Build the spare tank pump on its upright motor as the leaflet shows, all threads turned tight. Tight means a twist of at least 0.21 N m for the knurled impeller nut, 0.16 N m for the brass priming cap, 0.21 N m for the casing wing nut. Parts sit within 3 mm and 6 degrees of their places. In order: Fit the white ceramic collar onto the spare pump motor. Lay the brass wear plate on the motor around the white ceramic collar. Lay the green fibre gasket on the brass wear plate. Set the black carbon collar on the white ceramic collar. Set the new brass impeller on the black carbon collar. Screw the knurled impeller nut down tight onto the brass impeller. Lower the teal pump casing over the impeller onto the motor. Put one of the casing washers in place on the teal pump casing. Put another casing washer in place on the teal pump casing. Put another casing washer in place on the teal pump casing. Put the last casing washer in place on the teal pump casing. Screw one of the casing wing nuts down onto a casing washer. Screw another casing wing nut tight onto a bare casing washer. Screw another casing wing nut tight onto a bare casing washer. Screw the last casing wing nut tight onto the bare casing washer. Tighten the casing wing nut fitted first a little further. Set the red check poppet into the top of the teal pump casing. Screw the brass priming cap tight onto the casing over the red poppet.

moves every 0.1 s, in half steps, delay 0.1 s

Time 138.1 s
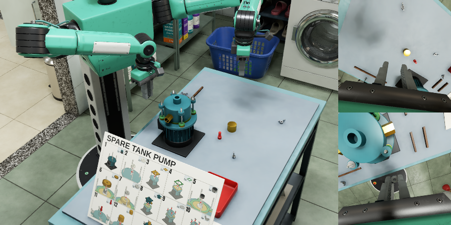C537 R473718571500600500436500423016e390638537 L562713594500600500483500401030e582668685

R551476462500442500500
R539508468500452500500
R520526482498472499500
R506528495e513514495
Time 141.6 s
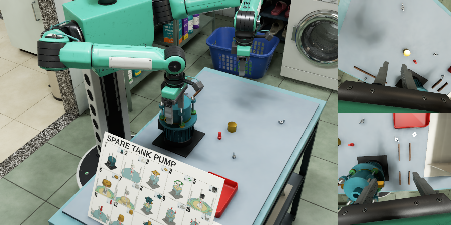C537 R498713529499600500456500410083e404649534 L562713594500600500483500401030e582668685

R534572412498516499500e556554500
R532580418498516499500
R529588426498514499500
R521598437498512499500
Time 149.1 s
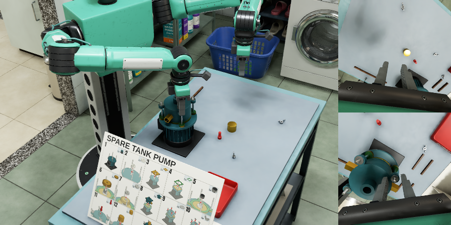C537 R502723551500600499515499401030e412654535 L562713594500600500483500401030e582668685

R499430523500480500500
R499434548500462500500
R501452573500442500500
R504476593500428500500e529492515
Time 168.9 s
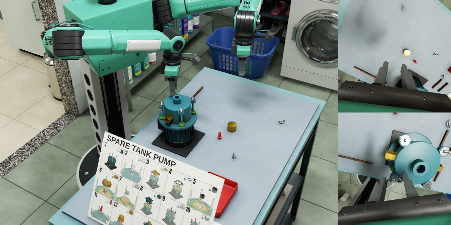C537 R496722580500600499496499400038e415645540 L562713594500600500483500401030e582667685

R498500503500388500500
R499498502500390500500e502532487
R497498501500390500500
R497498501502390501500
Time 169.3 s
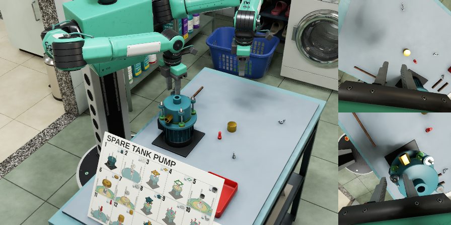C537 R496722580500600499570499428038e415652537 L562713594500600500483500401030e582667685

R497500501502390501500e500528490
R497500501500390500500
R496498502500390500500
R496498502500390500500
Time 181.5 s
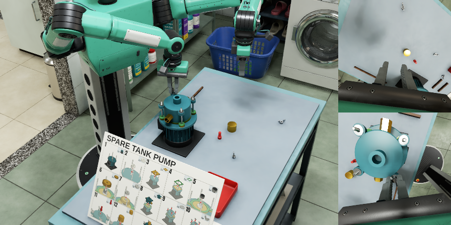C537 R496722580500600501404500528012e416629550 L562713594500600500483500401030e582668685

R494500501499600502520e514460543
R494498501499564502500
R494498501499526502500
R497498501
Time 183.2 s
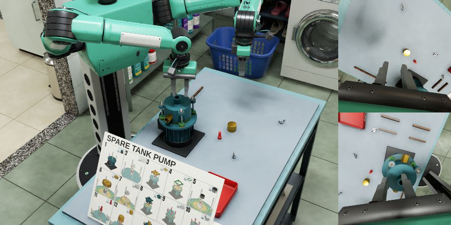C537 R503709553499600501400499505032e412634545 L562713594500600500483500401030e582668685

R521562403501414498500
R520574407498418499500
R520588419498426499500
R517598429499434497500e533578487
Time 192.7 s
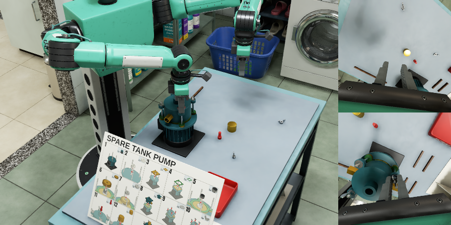C537 R503722551500600500493500400013e412651536 L562713594500600500483500401030e582668685

R496500499498610499500e509472516
R496500499499610502500
R496500499499612502500
R496500499499612502500
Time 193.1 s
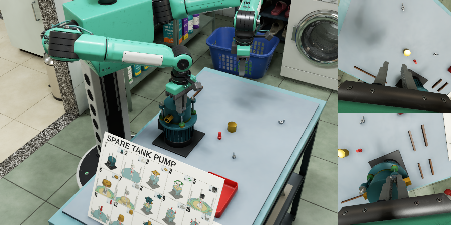C537 R503722551499600500424500436012e413645539 L562713594500600500483500401030e582668685

R496500499497610501500e511470522
R496500499497610501500
R496500499499612502500
R496500499499612502500
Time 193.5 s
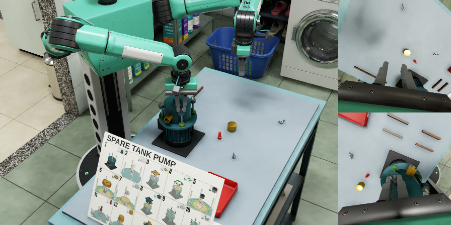C537 R503722551500600501401500510012e414638543 L562713594500600500483500401030e582668685

R494500498499610502500e518466530
R494500498499610502500
R493500500499610502500
R493500500499604502526
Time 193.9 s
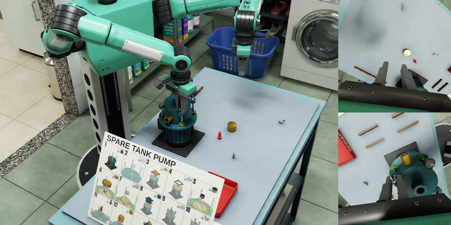C537 R503722551500600501438499579012e417631549 L562713594500600500483500401030e582667685

R493500500499566502500
R497498501499526502500
hold
R499498502500492500500
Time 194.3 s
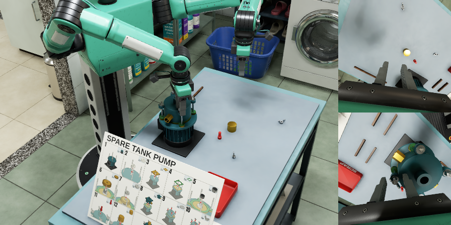C537 R502722550500600501474499597038e419626554 L562713594500600500483500401030e582668685

R496498502500454500500
R496498502501414498500
R496498499501394498500
R498498499500390500500
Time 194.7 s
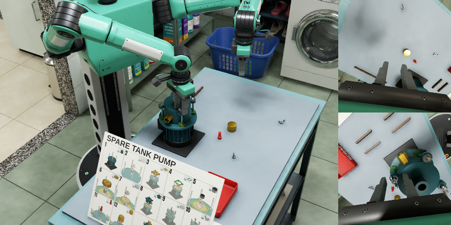C537 R502722551500600501437499578038e417629551 L562713594500600500483500401030e582668685

R497498501500390500500
R498498503500390500500
R497498501501390498500
R497498501501390498500e498534479
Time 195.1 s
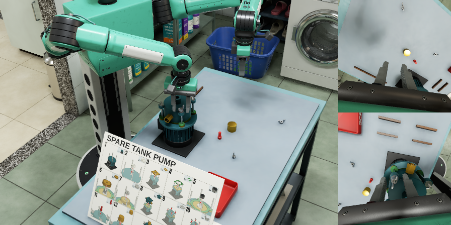C537 R503722551499600500400499509038e415637544 L562713594500600500483500401030e582668685

R496498499500390500500
R496498502500388500500
R497500501502390501500
R498498499500390500500
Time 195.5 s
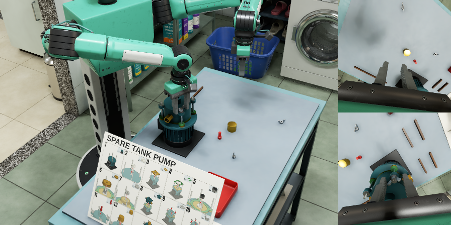C537 R502722551499600500418499443038e413643540 L562713594500600500483500401030e582668685

R497498501501390498500e499526487
R496498502501388498500
R496496502500390500500
R497498501500390500500
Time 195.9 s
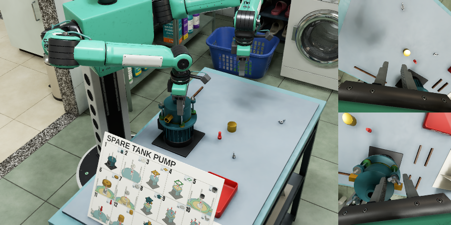C537 R502722551500600499494499400038e412649537 L562713594500600500483500401030e582668685

R498498499502390501500
R497498501502390501500
R498498503501390498500e501526491
R498498503501388498500
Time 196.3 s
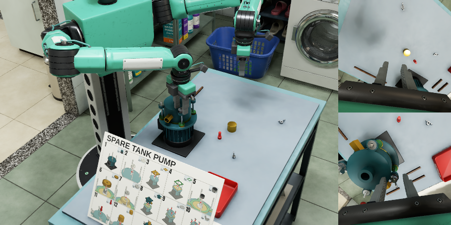C537 R503722550500600499568500426038e412655534 L562713594500600500483500401030e582668685

R497498501500388500500
R497498498500390500500e502522494
R497498501502390501500
R497498501500390500500
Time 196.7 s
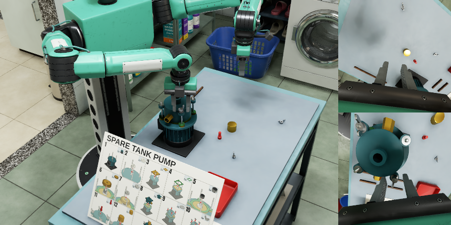C537 R503722550501600500600499498038e411660532 L562713594500600500483500401030e582668685

R499498502501390498500
R497498501500390500500e501518496
R496498502500388500500
R496498502500388500500
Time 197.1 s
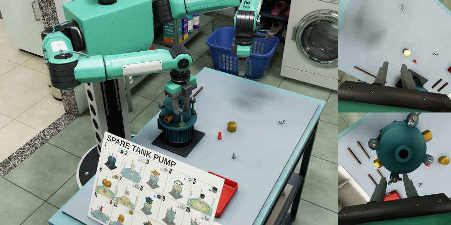C537 R503722550501600500571500570038e411664531 L562713594500600500483500401030e582668685

R497498501502390501500
R497498501502398501500e506512499
R499498502500434500500
R497498501498474499500
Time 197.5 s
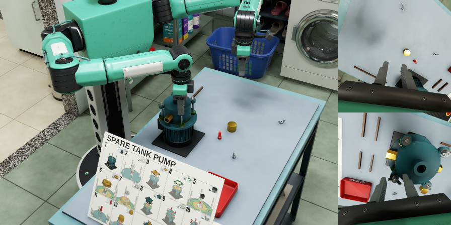C537 R503722551500600501511499599038e411667531 L562713594500600500483500401030e582667685

R496498502
R496498499500500500469
R497498501
hold
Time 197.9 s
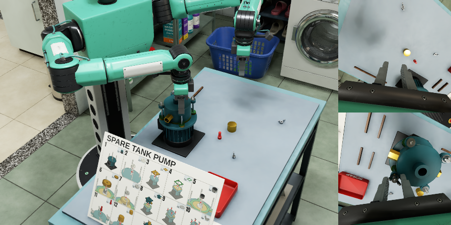C537 R503722551500600501499499600018e411667531 L562713594500600500483500401030e582667685

hold
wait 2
R497498501500544500500
R497498501500590500500
R497498501498610499500
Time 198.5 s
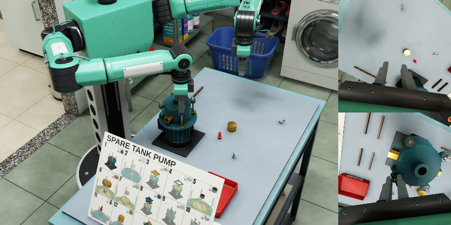C537 R503722551500600501510499599012e412667531 L562713594500600500483500401030e582667685

R497498501498610499500e501480506
R497498501500610500500
R497498501500612500500
R497498501498612499500
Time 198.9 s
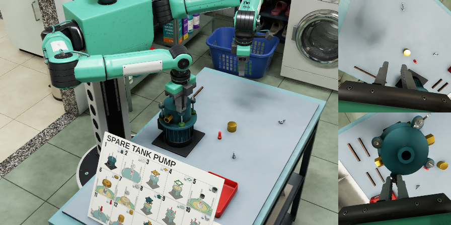C537 R503722551501600500578499562012e411663532 L562713594500600500483500401030e582668685

R497498501498610499500
R497498501500610500500e503480507
R497498501500610500500
R497498501499612502500
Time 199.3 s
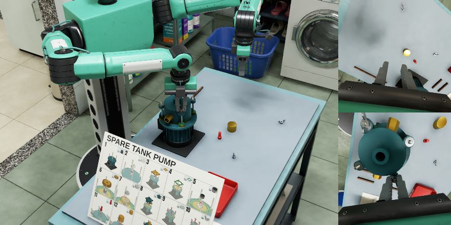C537 R503722551501600500599499487012e411659532 L562713594500600500483500401030e582668685

R497498501499612502500
R497498501498612499500e505476511
R496498499498610499500
R496498499497610501500
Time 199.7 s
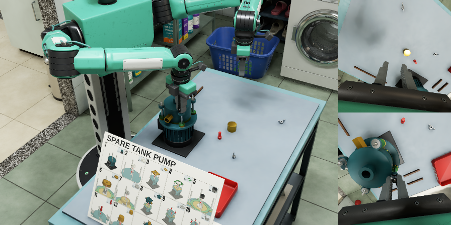C537 R503722551500600500559500419012e412655534 L562713594500600500483500401030e582668685

R496498499499610502500e509478511
R497498501499612502500
R497498501498612499500
R496498499498610499500e507474515
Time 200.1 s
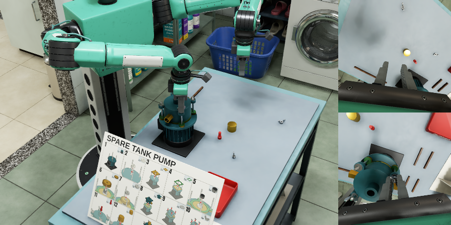C537 R503722551499600500483500401012e412650537 L562713594500600500483500401030e582668685

R496498499497610501500
R496498499499610502500
R496498499499610502500
R496498502499612502500e512470521
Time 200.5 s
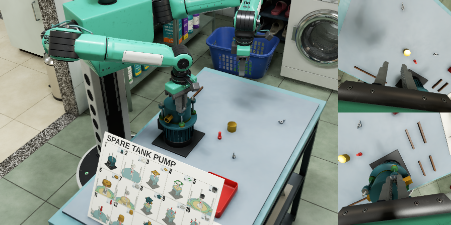C537 R503722551499600500418500443012e413644540 L562713594500600500483500401030e582668685

R496498502499612502500
R496498502499610502500
R494498501499610502500
R494498501499610502500e516466530
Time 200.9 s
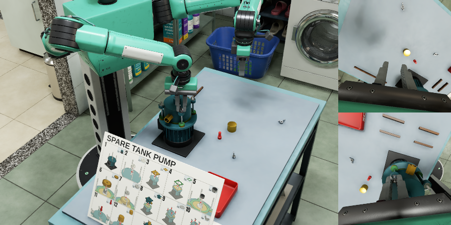C537 R503722551500600501401500511012e415637544 L562713594500600500483500401030e582667685

R496498502499612502500
R496498502499612502500
R496498502499604502526
R496498499499566502500
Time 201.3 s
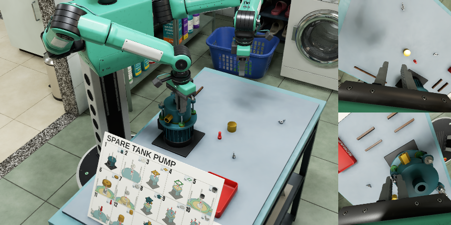C537 R503722551500600501447499585012e417629550 L562713594500600500483500401030e582668685

R496498499
hold
R497498501500492500500
R497498501500456500500
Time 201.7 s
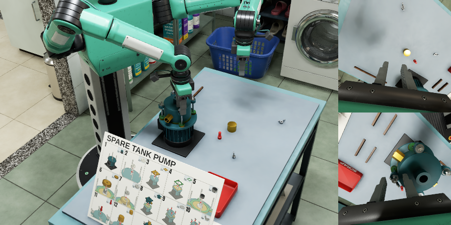C537 R503722551500600501474499596038e418627553 L562713594500600500483500401030e582668685

R497498501501414498500
R497500501501392498500
R497500501500390500500
R496498502500390500500
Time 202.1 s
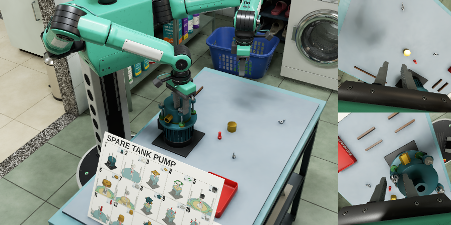C537 R503722550500600501430499571038e416632548 L562713594500600500483500401030e582668685

R497498501501390498500
R497498501501390498500
R497498501500390500500e499534480
R497498501500390500500
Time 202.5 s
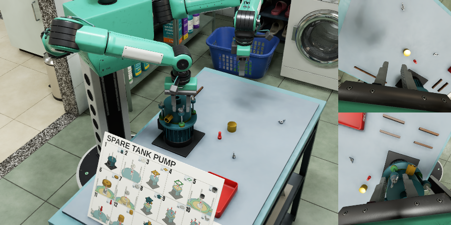C537 R503722551499600500400499499038e414639542 L562713594500600500483500401030e582668685

R499498502501388498500
R497500501501388498500
R496500499500390500500e500530486
R496498502500390500500
